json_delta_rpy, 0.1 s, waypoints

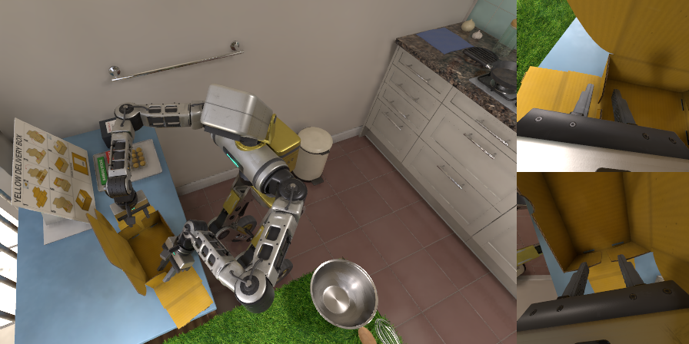R 455 -119 89, 1 0 -100, 100 -1 1, 54. L 470 102 59, 69 0 -73, -1 -100 -1, 34. Base. Camera 438 531 1057, -38 -46 -80, -80 61 3

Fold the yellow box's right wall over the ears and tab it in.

{"right": {"position": {"x": -4.7, "y": -0.3, "z": -10.5}, "rotation": {"roll": -0.2, "pitch": 0.9, "yaw": 0.0}}, "left": {"position": {"x": -6.2, "y": 0.0, "z": -8.4}, "rotation": {"roll": -0.1, "pitch": 1.3, "yaw": 0.0}}, "base": {"forward": -0.3, "left": 0.0, "turn_left": 0.0}}
